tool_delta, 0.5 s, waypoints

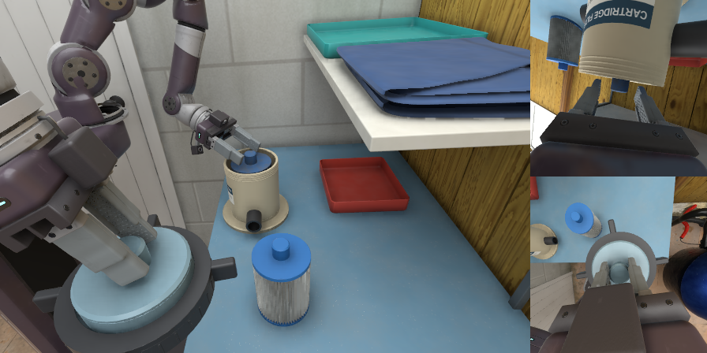R -138 203 191, 38 92 5, 14 -1 -99, 35. L -65 331 615, 77 40 -49, 54 0 84, 61. Base. Camera 1333, -3 55 83, 100 6 0

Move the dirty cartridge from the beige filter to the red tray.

R500500499500500500490 L499499515500500500500 B500501500
